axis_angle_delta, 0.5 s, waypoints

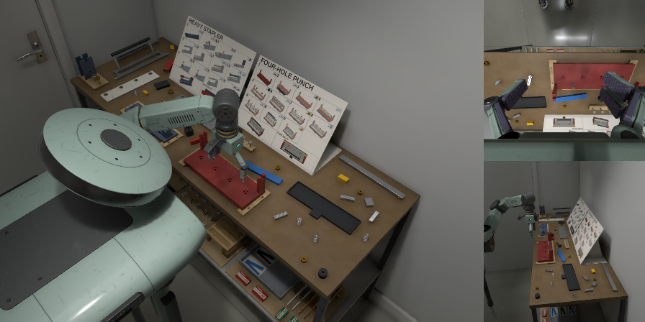R 526 98 216, 0 0 -100, 0 100 0, 120. Base. Camera -78 -570 1201, 48 49 -73, 71 -70 0

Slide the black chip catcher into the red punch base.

position: 1.7 -2.2 -1.1; rotation: -0.01 -0.01 1.00 8.7; gripper: 8.0
